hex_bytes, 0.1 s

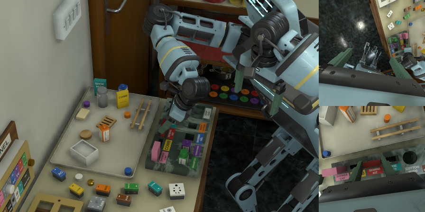R 49 1180 1300, -47 88 11, 22 0 98, 52. L 276 821 1013, -1 100 0, -68 -1 73, 110. Base. Camera 1255, 2 64 76, 100 -3 0

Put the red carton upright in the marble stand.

8008008008008008007AA800800800800800800000800800800
